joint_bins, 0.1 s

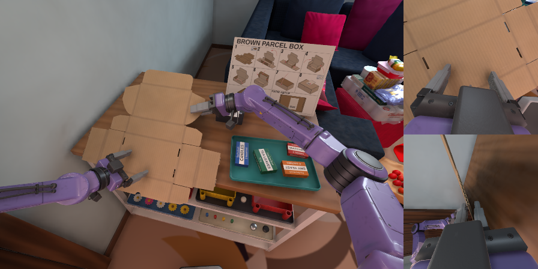R joints 72 29 106 66 -30 -57 9, 648 -1 933, 16 92 -35, 39 -38 -84, 19. L joints 135 66 10 127 -46 18 -74, 497 219 822, 69 -51 -51, -70 -64 -30, 90. Torso joints 666. Base. Head -2 48. Camera 125 -4 1380, 67 -3 -74, -4 -100 0

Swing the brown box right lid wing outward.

131 134 124 143 114 137 118 50 130 127 130 124 136 110 138 244 128 128 128 128 128 128
